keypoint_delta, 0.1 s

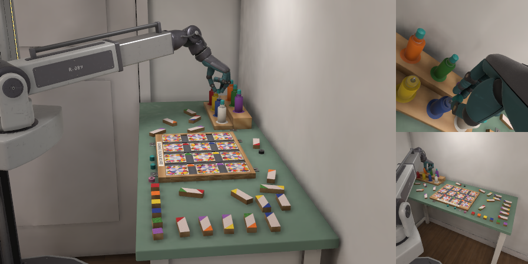R 81 432 1705, 0 100 0, 100 0 4, 10, tips 15 33 122, 24 57 122, 7 59 123, -8 31 76, -18 31 69. Base. Camera 557, 0 34 94, 100 0 0

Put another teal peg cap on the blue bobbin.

R500500499510500502490500501t501504499i500499500m500499500r500500498l501500499 B500500500
